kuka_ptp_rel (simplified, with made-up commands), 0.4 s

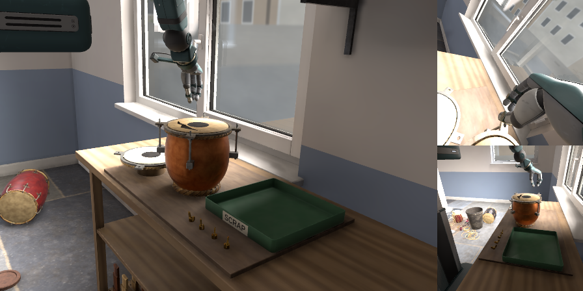R joints -34 62 90 -17 0, 595 382 1060, 11 8 -99, 82 56 14, 13, tips 15 28 125, 21 57 126, 4 54 125. Torso joints 939. Camera -34 -671 1274, 55 78 -30, 82 -57 4

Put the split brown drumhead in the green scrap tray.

PTP_REL {A1 5.33, A2 -4.96, A3 17.04, A4 -12.20, A5 34.67}
